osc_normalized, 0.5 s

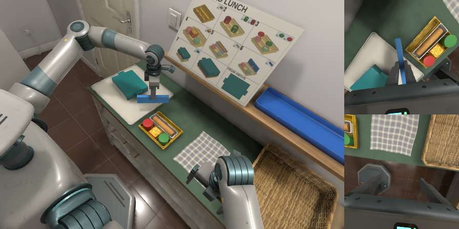R 392 -427 188, 0 0 -100, 0 -100 0, 128. L 615 78 128, 1 0 -100, -65 -76 -1, 18. Base. Camera 171 -380 825, 49 34 -80, 68 -72 11

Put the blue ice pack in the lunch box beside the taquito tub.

[0.000, 0.000, 0.000, 0.000, 0.000, 0.000, -1.00, -0.024, -0.330, 0.001, 0.002, 0.007, -0.563, 0.80, 0.000, 0.000, 0.000]
